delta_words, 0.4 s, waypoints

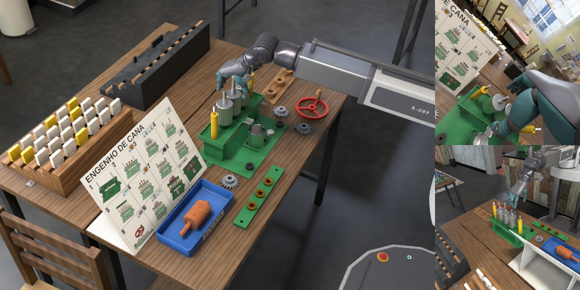R 42 1029 1285, 6 100 7, -86 1 51, 76, tips 15 2 122, 21 93 122, 4 93 123, -12 93 119, -28 90 104. Base. Camera 1324, 0 70 71, 100 0 0

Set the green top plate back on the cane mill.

R right 22 down 6 near 46 tipnear 2 tipleft 1 close 9t500503500i500492501m500494500r500494500l500499500
